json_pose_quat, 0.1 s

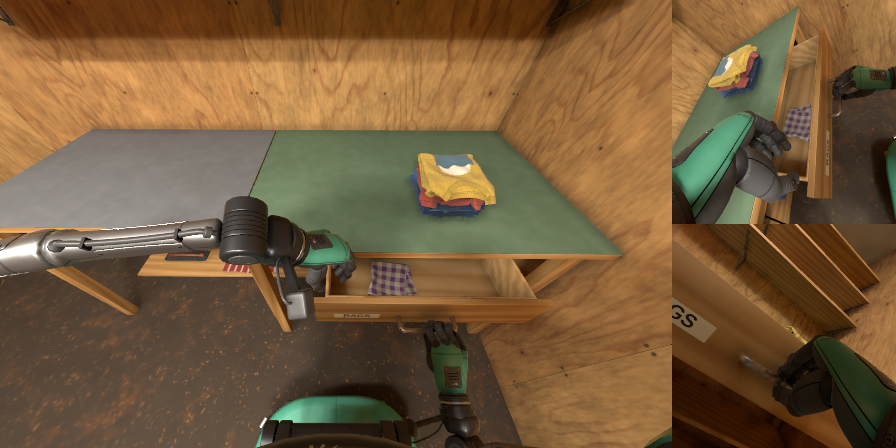R 330 -231 691, 88 -1 -48, 48 1 88, 0, tips 15 38 124, 21 51 124, 4 50 124, -13 53 121, -28 53 110. L 350 8 901, 0 0 -100, -53 85 0, 29, tips 15 -25 124, 21 -69 125, 4 -69 125, -12 -69 121, -28 -71 109. Base. Head 0 40. Camera 139 0 1293, 68 0 -74, 0 -100 0
{"right": {"position": [0.330, -0.231, 0.691], "rotation": [0.367, 0.607, 0.610, 0.354], "gripper": 0.000, "thumb": [0.015, 0.038, 0.124], "index": [0.021, 0.051, 0.124], "middle": [0.004, 0.050, 0.124], "ring": [-0.013, 0.053, 0.121], "little": [-0.028, 0.053, 0.110]}, "left": {"position": [0.350, 0.008, 0.901], "rotation": [0.002, 0.275, -0.961, 0.000], "gripper": 0.029, "thumb": [0.015, -0.025, 0.124], "index": [0.021, -0.069, 0.125], "middle": [0.004, -0.069, 0.125], "ring": [-0.012, -0.069, 0.121], "little": [-0.028, -0.071, 0.109]}, "base": [0.000, 0.000, 0.000], "head": [0.001, 0.701]}

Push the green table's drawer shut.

{"right": {"position": [0.353, -0.231, 0.691], "rotation": [0.361, 0.611, 0.605, 0.361], "thumb": [0.016, 0.063, 0.113], "index": [0.021, 0.045, 0.121], "middle": [0.005, 0.049, 0.124], "ring": [-0.012, 0.050, 0.119], "little": [-0.025, 0.045, 0.107]}, "left": {"gripper": 0.030, "middle": [0.004, -0.070, 0.125], "ring": [-0.013, -0.069, 0.121], "little": [-0.027, -0.071, 0.110]}}
